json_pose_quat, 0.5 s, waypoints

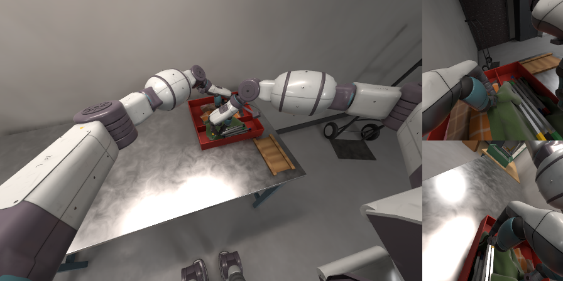R 606 -169 97, 8 0 -100, 5 100 1, 0, tips 22 49 152, 26 67 153, 9 55 78. L 743 -252 81, -30 -15 -94, -9 99 -13, 0, tips 20 -48 151, 25 -66 153, 8 -56 79. Base. Head -14 54. Camera 164 -18 672, 56 -14 -81, -25 -97 0
{"right": {"position": [0.606, -0.169, 0.097], "rotation": [0.038, 0.025, 0.999, 0.003], "gripper": 0.000, "thumb": [0.022, 0.049, 0.152], "index": [0.026, 0.067, 0.153], "middle": [0.009, 0.055, 0.078]}, "left": {"position": [0.743, -0.252, 0.081], "rotation": [0.157, 0.036, -0.984, 0.070], "gripper": 0.000, "thumb": [0.020, -0.048, 0.151], "index": [0.025, -0.066, 0.153], "middle": [0.008, -0.056, 0.079]}, "base": [0.000, 0.000, 0.000], "head": [-0.250, 0.951]}

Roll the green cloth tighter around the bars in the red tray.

{"right": {"position": [0.622, -0.174, 0.090], "rotation": [0.041, 0.026, 0.999, 0.002], "thumb": [0.025, 0.076, 0.140], "index": [0.030, 0.041, 0.140], "middle": [0.009, 0.055, 0.079]}, "left": {"position": [0.742, -0.252, 0.081], "rotation": [0.154, 0.035, -0.985, 0.070], "thumb": [0.025, -0.075, 0.140], "index": [0.030, -0.041, 0.141]}, "base": [0.000, 0.000, 0.001], "head": [-0.248, 0.951]}
